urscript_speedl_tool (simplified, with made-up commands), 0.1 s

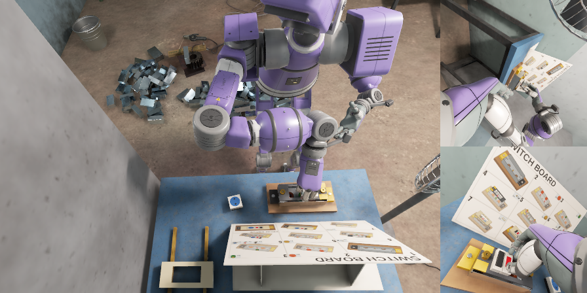R 179 791 298, -6 100 1, -21 -1 -98, 15, tips 15 33 124, 23 64 125, 6 63 125, -10 41 60. L 348 781 540, -63 -70 -34, 34 -64 69, 96, tips 15 12 123, 21 -106 124, 4 -106 125, -13 -107 122. Base. Camera 1732, -10 86 51, 99 12 0

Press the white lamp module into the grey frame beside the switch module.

right: speedl(in_tool([-0.012, 0.001, -0.078, -0.01, 0.02, 0.05]), a=5)
right: rq_move(119)
right: set_thumb([0.000, -0.041, 0.000])
right: set_index([-0.001, 0.030, 0.001])
right: set_middle([0.000, 0.038, -0.001])
right: set_ring([0.000, 0.000, 0.000])
left: speedl(in_tool([0.000, 0.000, 0.000, 0.00, 0.00, 0.00]), a=5)
left: rq_move(0)
left: set_thumb([0.000, 0.000, 0.000])
left: set_index([0.000, 0.000, 0.000])
left: set_middle([0.000, 0.000, 0.000])
left: set_ring([0.000, 0.000, 0.000])
set_base([0.000, 0.000, 0.00])
